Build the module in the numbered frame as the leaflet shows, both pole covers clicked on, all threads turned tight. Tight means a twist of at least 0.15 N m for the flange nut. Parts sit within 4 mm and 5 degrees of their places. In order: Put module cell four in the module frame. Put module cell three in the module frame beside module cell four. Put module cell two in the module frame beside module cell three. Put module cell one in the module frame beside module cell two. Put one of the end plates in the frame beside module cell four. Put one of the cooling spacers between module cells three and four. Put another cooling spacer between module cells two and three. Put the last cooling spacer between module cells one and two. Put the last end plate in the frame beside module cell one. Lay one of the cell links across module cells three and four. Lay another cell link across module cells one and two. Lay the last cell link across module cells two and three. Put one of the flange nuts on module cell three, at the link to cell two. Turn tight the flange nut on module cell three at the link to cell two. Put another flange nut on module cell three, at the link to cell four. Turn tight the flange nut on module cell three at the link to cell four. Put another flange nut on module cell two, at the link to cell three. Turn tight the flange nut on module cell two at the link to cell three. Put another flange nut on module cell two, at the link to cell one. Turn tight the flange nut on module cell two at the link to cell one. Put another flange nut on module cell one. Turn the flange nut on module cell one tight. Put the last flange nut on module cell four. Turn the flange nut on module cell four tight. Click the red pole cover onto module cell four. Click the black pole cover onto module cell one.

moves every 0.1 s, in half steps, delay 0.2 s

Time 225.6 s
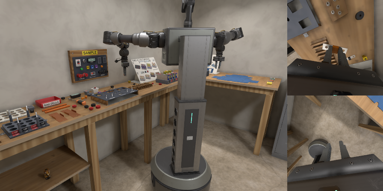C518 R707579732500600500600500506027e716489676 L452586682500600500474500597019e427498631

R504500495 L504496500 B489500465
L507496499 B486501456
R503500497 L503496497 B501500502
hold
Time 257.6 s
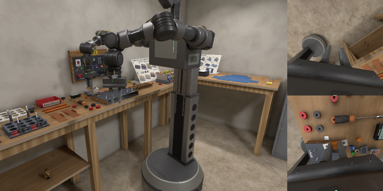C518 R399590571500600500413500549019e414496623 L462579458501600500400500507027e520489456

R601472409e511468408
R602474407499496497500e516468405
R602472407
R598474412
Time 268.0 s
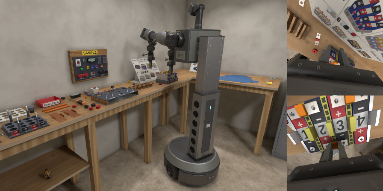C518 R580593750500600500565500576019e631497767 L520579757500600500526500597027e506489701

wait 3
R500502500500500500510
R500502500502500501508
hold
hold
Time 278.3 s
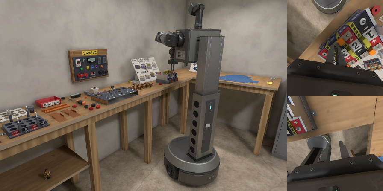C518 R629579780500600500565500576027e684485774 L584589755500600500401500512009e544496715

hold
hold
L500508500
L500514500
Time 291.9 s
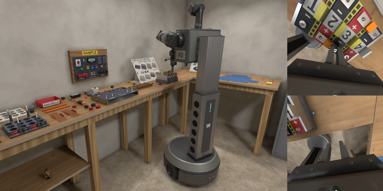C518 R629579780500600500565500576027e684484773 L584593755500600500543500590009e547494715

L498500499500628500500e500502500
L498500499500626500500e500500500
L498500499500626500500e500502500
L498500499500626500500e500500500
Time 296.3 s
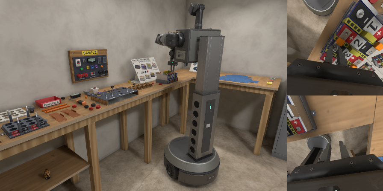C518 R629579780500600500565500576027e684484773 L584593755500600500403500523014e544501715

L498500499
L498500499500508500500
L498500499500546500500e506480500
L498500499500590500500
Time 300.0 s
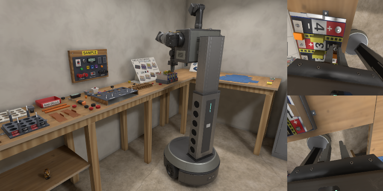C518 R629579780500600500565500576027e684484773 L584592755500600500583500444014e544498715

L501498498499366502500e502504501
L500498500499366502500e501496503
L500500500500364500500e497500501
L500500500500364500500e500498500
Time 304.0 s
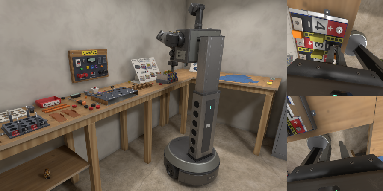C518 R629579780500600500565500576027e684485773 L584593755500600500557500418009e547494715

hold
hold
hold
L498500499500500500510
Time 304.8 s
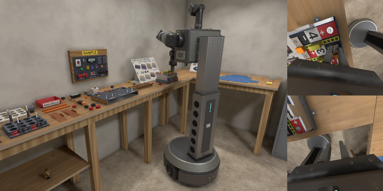C518 R629579780500600500565500576027e684485773 L584593755500600500534500406014e547493715

hold
L500498500500472500500
L500494500500426500500
L500490500500386500500
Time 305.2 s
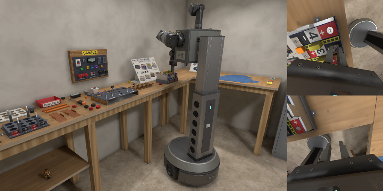C518 R629579780500600500565500576027e684485773 L584593755500600500544500410014e547493715

L500488500500368500500
L498492499500364500500
L501496498500366500500e488520502
L500498500500366500500e496508500
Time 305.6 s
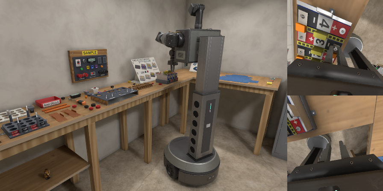C518 R629579780500600500565500576027e684485773 L584591755500600500593500464014e544499715

L500500500500366500500e497502501
L500500500499366502500e501500503
L500500500499364502500e504500501
L500500500499364502500e504500501
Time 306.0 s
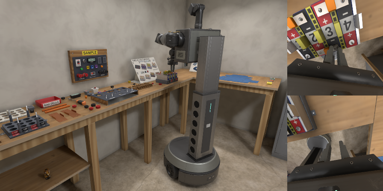C518 R629579780500600500565500576027e684484773 L584591755500600500581500559014e543500715

L498500499502366501500e496500500
L501500498502366501500e497494501
L501500498500364500500e500498500
L500504500500364500500e502504501
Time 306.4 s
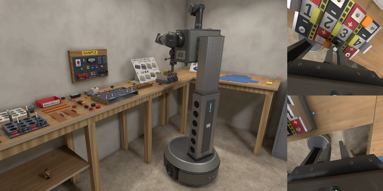C518 R629579780500600500565500576027e684484773 L584591755500600501516500599014e543500715

L500510500500364500500e499510502
L498514499500364500500e497514501
L500508500500364500500e501512498
L500504500500380500500e501504503
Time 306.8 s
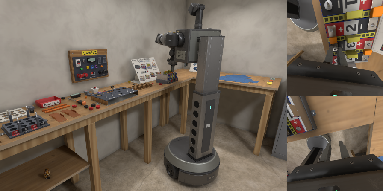C518 R629579780500600500565500576027e684485773 L584593755500600500433500574014e544501715

L501500498500410500500e502494501
L501500498500446500486
L500498500500476500500
hold
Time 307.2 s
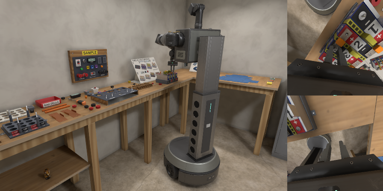C518 R629579780500600500565500576027e684485773 L584593755500600500402500518014e544501716

L498500499
L498500499500500500500
hold
L498500499500524500500
L498500499500570500500
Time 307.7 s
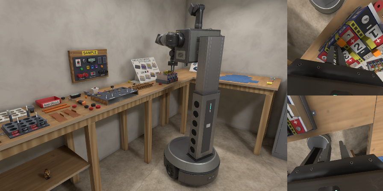C518 R629579780500600500565500576027e684485773 L584593755500600500402500518009e544501716

L498500499500608500500e511472500
L498500499500624500500
L498500499500626500500
L498500499500628500500
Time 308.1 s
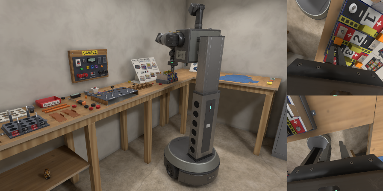C518 R629579780500600500565500576027e684484773 L584593755500600500427500568009e545497716

L498500499500626500500e511490500
L498500499500628500500e500500500
L498500499500626500500e500500500
L498500499500628500500e500500500
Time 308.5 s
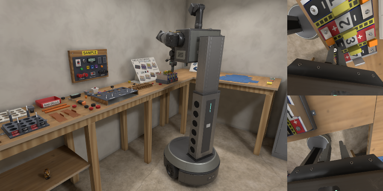C518 R629579780500600500565500576027e684484773 L584593755500600500512500599009e546495715

L498500499500628500500e500500500
L497500501500626500500e500502500
L497502501500626500500e500498500
L497502501500628500500e502502501
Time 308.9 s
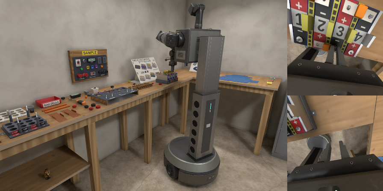C518 R629579780500600500565500576027e684485773 L584593755500600500582500557009e546495715

L497502501500628500500e500496500
L497502501500626500500e500498500
L497502501500626500500e500498500
L497502501500628500500e500500500
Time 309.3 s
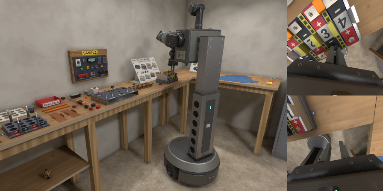C518 R629579780500600500565500576027e684485773 L584593755500600500599500488009e547494715

L500502500500628500500e500500500
L500502500500626500500e500500500
L500502500500602500500e500500500
L500502500498556499500
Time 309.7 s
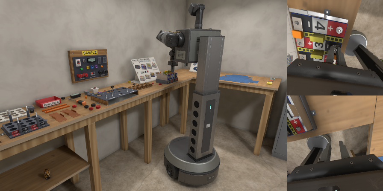C518 R629579780500600500565500576027e684485773 L584593755499600500557501418009e547494715

L500502500498520499500
hold
hold
L498502499500500500510
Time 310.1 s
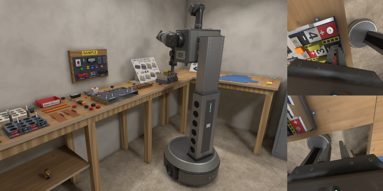C518 R629579780500600500565500576027e684485773 L584593755500600500535500406009e547494715

L498502499500500500505
hold
L500500500
hold
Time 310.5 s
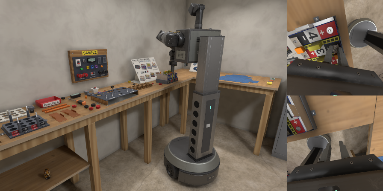C518 R629579780500600500565500576027e684485773 L584594755500600500534500406014e547494715

hold
L500500500502492501500
L500500500502452501500
L500500500500406500500
L500500500500376500500
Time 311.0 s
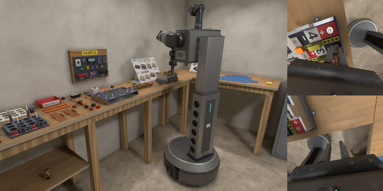C518 R629579780500600500565500576027e684485773 L584593755499600500544501410014e547495716

L500500500500372500500
L501500498500396500500
L500498500500426500486
L500498500500462500500
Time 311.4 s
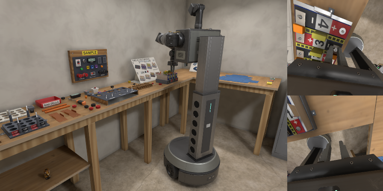C518 R629579780500600500565500576027e684485773 L584593755500600500592500460014e544501716

hold
hold
L498502499
L498512499
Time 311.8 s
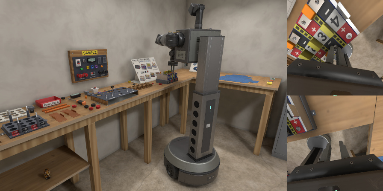C518 R629579780500600500565500576027e684485773 L584593755500600500599500484009e544502716

L498522499500506500500
L498524499500536500500
L498522499500570500500
L498520499499592502500
L498520499499592502500
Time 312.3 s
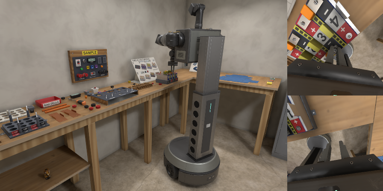C518 R629578780500600500565500576027e684485773 L584594755500600501594500465009e544501716

L498512499497564501500
L498504499498532499500
L498502499
hold
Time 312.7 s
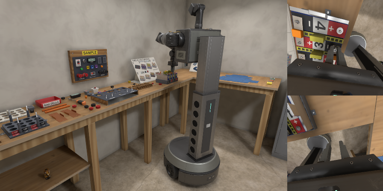C518 R629579780500600500565500576027e684485773 L584594755500600500571500429010e545498716

hold
hold
hold
L498500499500500500510
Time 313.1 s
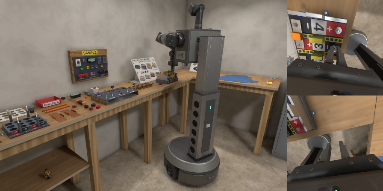C518 R629579780500600500565500576027e684485773 L584594755500600500570500429010e545498716

L498500499500500500504
hold
hold
hold
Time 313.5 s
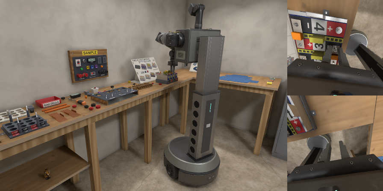C518 R629579780500600500565500576027e684485773 L584594755500600500570500429016e545498716

hold
L500500500500474500500
L500498500500428500500
L498498499500404500500
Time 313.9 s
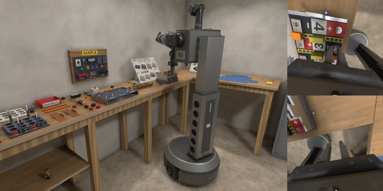C518 R629579780500600500565500576027e684485773 L584594755500600500577500436014e545498716

L500498500500416500500
L500498500499446502486
L501498498499474502500
hold
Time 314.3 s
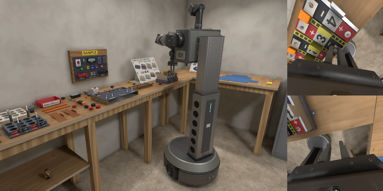C518 R629579780500600500565500576027e684485773 L584593755500600500598500480010e544502715

L498500499
L498506499
L498518499
L498524499500518500500
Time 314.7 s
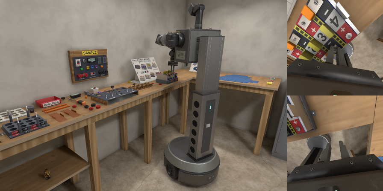C518 R629579780500600500565500576027e684485773 L584593755500600500598500481010e544502716

L498524499500550500500
L498520499498578499500
L498520499498592499500
L498516499500578500500
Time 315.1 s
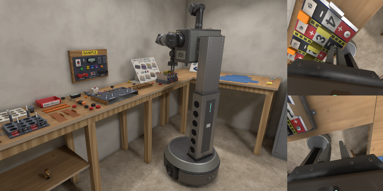C518 R629578780500600500565500576027e684485773 L584594755500600500587500450009e544501716

L498506499500546500500
L498502499
hold
L498500499
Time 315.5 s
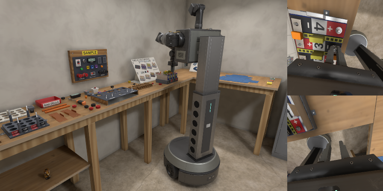C518 R629579780500600500565500576027e684485773 L584594755500600500570500429010e545498716

hold
hold
L498500499500502500510
L498500499500502500504
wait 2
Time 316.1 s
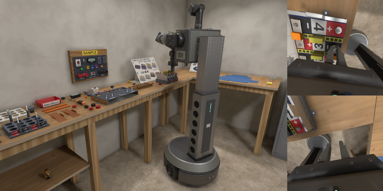C518 R629579780500600500565500576027e684485773 L584594755500600500570500428010e545498716

hold
hold
hold
hold
hold
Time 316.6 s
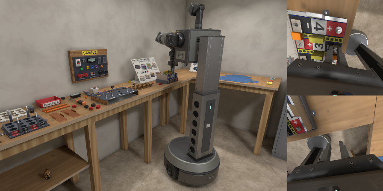C518 R629579780500600500565500576027e684485773 L584594755500600500570500428014e545498716

hold
L500474500
L495448496500496500500
L469438481500474500500
L438450462500452500500
L406472445500430500500e395468471
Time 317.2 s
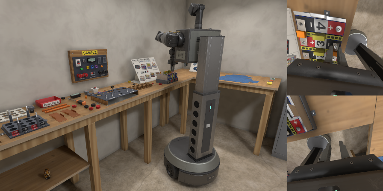C518 R629579780500600500565500576027e684485773 L583586754500600500573500432014e541493715

L392488437500418500500e386476463
L381498431498410499500e377490453
L382500429498408499500e376500444
L380500428498406499500e385492437
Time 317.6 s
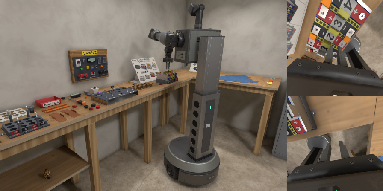C518 R629579780500600500565500576027e684484773 L563582743500600501597500476014e520489708

L380500428499406502500e389486428
L380498428499408502500
L383502427500408500500
L382500429500408500500
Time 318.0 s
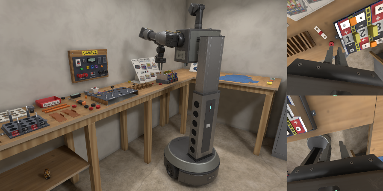C518 R629579780500600500565500576027e684485773 L537582727500600500590500543014e497488694

L378500428498406499500
L380500428497406501500e417504396
L382500429499408502500e428502394
L382500429499408502500e435502388
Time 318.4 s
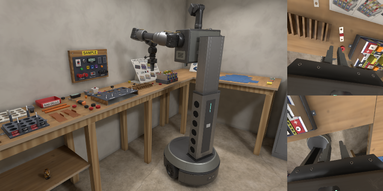C518 R629579780500600500565500576027e684485773 L517583716500600500554500584014e479490675

L382500429500408500500e443510385
L380498428500406500500e451508381
L379498430500408500500
L380500428500408500500
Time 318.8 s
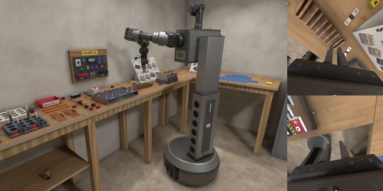C518 R629579780500600500565500576027e684484773 L494582702500600500496500600014e467491653

L382500429499408502500
L382500429499408502500
L381500431499408502503
L379500430500408500500e494508422
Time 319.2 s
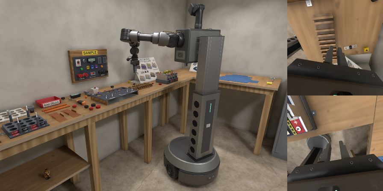C518 R629579780500600500565500576027e684485773 L471582688500600500439500579014e462494632

L380500428500408500500e498506435
L382498429500408500500e500506446
L382498429499408502500e501508460
L383500432499410502500
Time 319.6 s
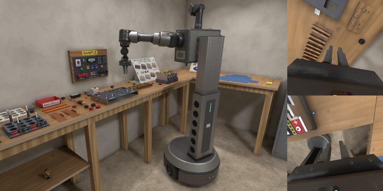C518 R629579780500600500565500576027e684485773 L448582675500600501404500529017e462495619

L384500434499412502500
L389498438499416502500
L398504442499422502500
L423526456499440502500
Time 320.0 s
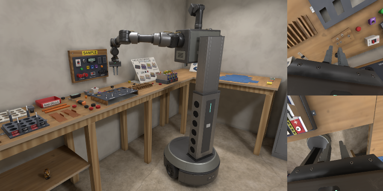C518 R629579780500600500565500576027e684485773 L426582661500600500405500470017e462497615

L449550471499460502500
L475568488499482502500
L490576498
L499580502
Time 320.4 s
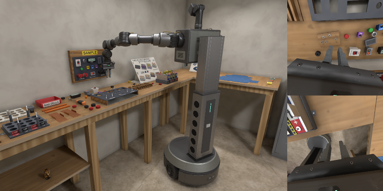C518 R629579780500600500565500576027e684485773 L415590655500600500418500442017e461502620

L502578501
L502570501
L500560500500500500500
L500536500e502516516
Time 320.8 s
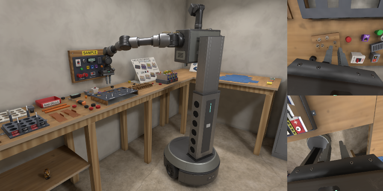C518 R629579780500600500565500576027e684485773 L415605655500600500418500442017e462510624

L500516500e500502511
hold
L502500501
hold
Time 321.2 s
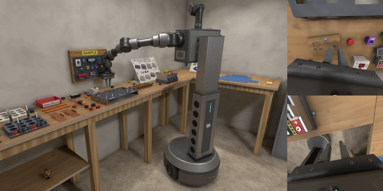C518 R629579780500600500565500576027e684485773 L414610655500600500418500442017e462512626

hold
hold
L499518502
L500536504500502500500
L500542504
